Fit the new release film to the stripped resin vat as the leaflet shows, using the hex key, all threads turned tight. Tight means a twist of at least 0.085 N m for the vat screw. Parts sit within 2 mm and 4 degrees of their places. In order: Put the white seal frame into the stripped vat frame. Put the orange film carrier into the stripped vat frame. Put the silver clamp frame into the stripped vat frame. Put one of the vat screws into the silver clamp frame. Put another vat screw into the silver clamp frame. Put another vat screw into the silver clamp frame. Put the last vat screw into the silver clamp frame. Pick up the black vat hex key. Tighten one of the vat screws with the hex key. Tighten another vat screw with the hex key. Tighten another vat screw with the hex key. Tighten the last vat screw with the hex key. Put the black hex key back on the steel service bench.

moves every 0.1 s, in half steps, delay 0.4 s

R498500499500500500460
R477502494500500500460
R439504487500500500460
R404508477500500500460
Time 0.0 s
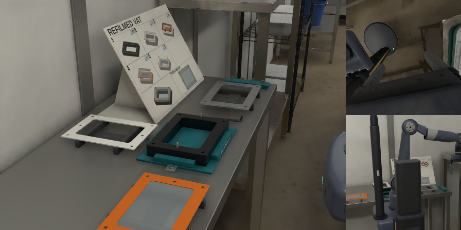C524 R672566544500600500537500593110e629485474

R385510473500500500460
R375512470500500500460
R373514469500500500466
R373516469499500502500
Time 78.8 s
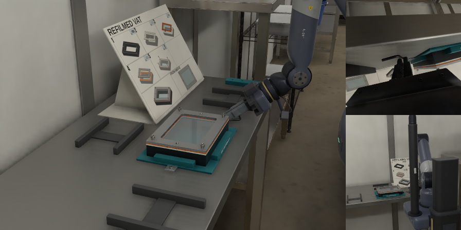C524 R541630534418557501499499400005e585512536

R479424441483474513500
R475440422472458514500
R477454415467444510500
R481464416467438504500
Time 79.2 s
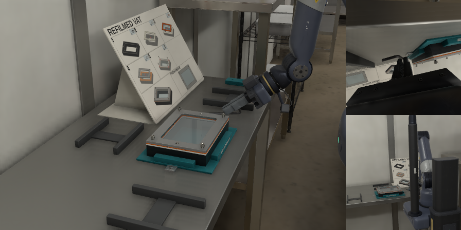C524 R540621533417556498502498400005e595501530

R488474420475432494500
R491478424485426487500
R496484429500422481500
R501488433514420475500
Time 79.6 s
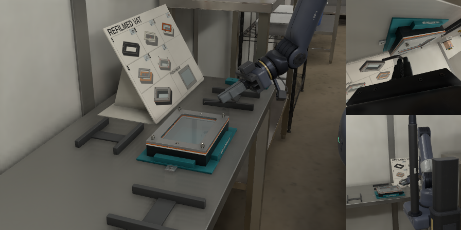C524 R535609516420545461534480408005e598499530

R502490442530422472500
R500494449543426470500
R497496457555436472500
R496496461567444474500
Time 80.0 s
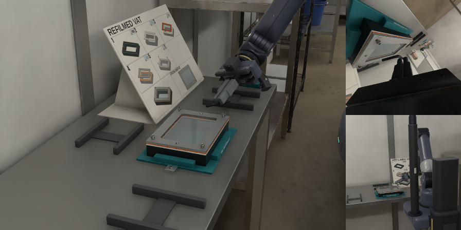C524 R532604500459549423573468440005e593501526

R495494465574452480500
R490494467580460486500
R483492467586468494500
R478490465587474503500
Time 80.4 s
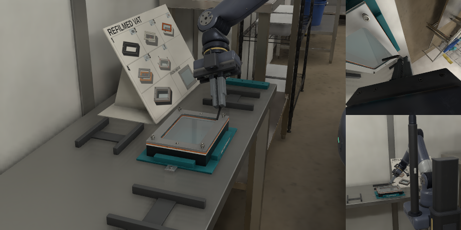C524 R531603489512578438589464472005e588502512

R473490462588480514500
R469492454587484524500
R472500455568488524500
R483512469537492516500
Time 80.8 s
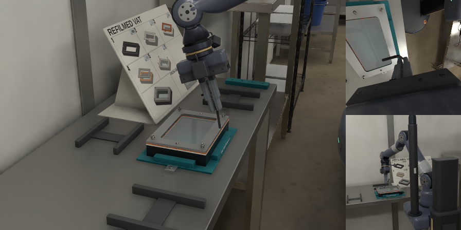C524 R528602481530595499593471478005e584506492

R494518487515496507500
R497514495
R499508497502500501500
hold
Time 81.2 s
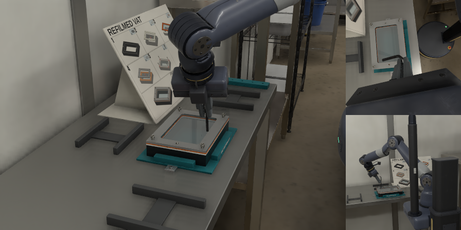C524 R521601471514584553598497479005e582514473

hold
hold
R503506499
R501512496
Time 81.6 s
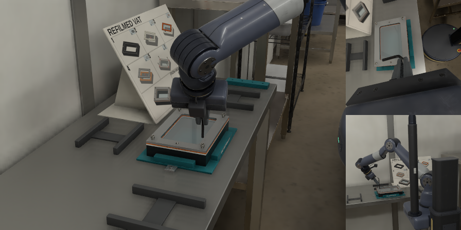C524 R520604470511582557598500480005e581516472

R501514496500498500500
R501512498
R502508501
R503504503
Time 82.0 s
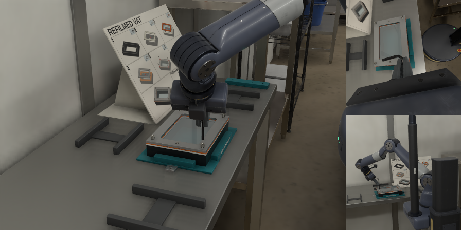C524 R520605470512582557598500480005e580517471

R504504506
R504504508
R503506505
hold
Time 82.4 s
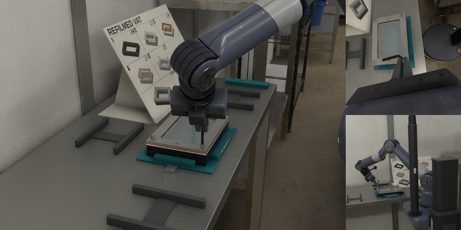C524 R520607469511582557598500481005e580518471

R502508501
R502510501
hold
hold
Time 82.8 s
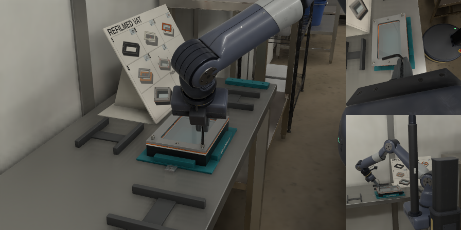C524 R520607470511581557598500481005e580518471

R501502503
R501496503
R502494501
R501496498
R501500498
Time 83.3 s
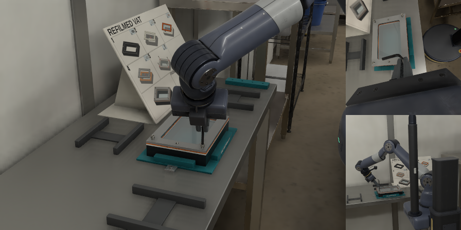C524 R520607470511581557598500481005e580518471

R502504501
R501504503
R501506503
hold
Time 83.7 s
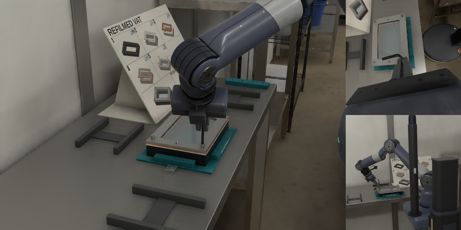C524 R520607469511582557598500481005e580518471

hold
R504500501
R504496501
R502494501
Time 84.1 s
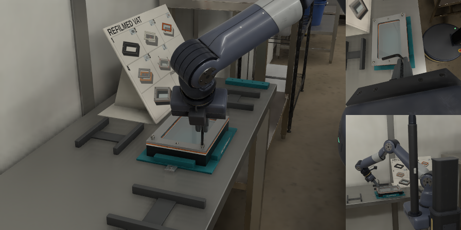C524 R520607469511581557598500481005e580518471

R500494500
R500500500
R502504501
R502506501
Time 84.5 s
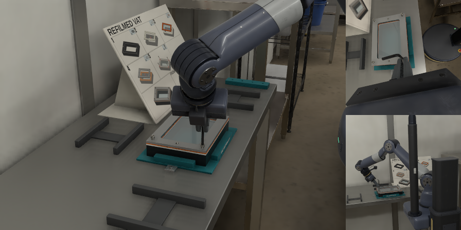C524 R520607469511582557598500481005e580518471

R502506501
hold
hold
R501500503
